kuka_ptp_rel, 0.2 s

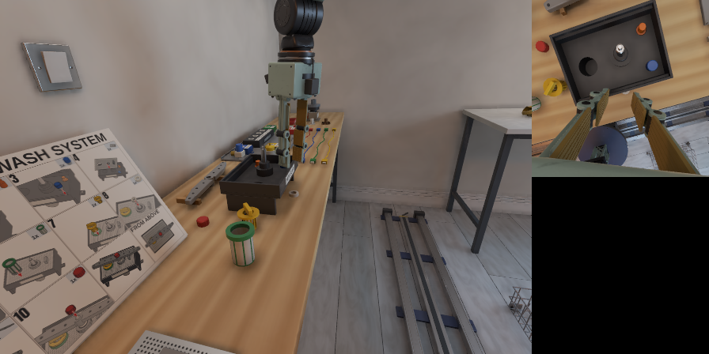R joints 35 27 117 5 32 -14, 584 -371 932, 8 0 -100, -42 -91 -3, 50. Torso joints 35. Base. Camera 426 307 1162, 31 -87 -39, -95 -30 -7

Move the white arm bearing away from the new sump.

PTP_REL {A1 1.28, A2 0.04, A3 0.44, A4 1.05, A5 -0.28, A6 -15.02}
